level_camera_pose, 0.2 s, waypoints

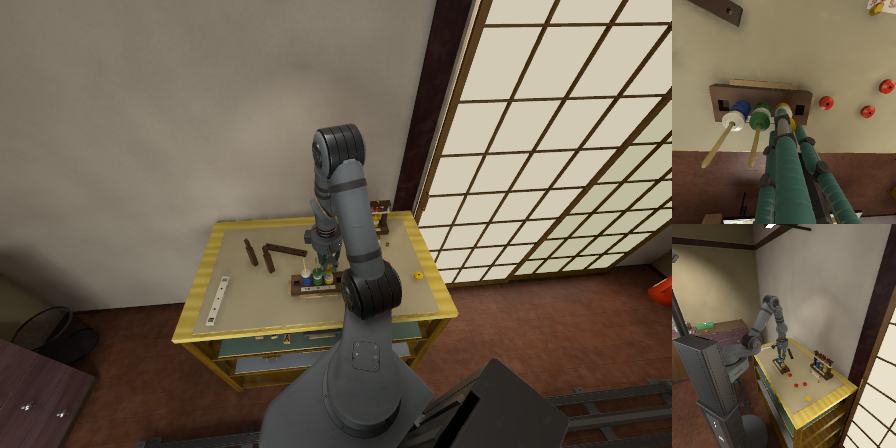R -29 745 528, 0 100 0, 60 0 80, 32. Base. Camera 866, 0 70 71, 100 0 0
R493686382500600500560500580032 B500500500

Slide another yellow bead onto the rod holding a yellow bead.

R493693382500600500560500580042
